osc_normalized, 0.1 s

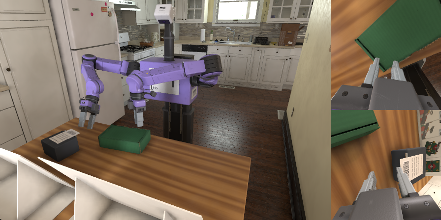R 550 -243 82, 60 10 -79, 80 -7 60, 50. L 463 21 113, 9 5 -99, -65 -75 -9, 31. Base. Camera 1225 524 582, -83 -39 -41, -42 91 -1

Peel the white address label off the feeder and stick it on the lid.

[0.033, -0.044, 0.005, -0.044, -0.143, -0.064, 0.12, 0.014, 0.034, -0.003, -0.004, 0.014, 0.152, 0.35, 0.000, 0.000, 0.000]
